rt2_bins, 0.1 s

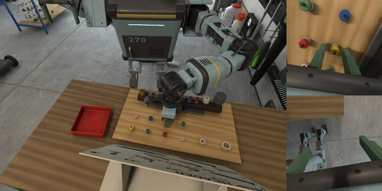R 253 -350 324, 0 0 -100, 0 -100 0, 110. L 542 111 36, 1 0 -100, -99 14 -1, 38. Base. Camera 942 42 629, -67 -5 -74, -7 100 -1

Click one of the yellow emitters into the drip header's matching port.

0 128 128 128 128 128 128 0 128 128 128 128 128 128 255 128 128 128
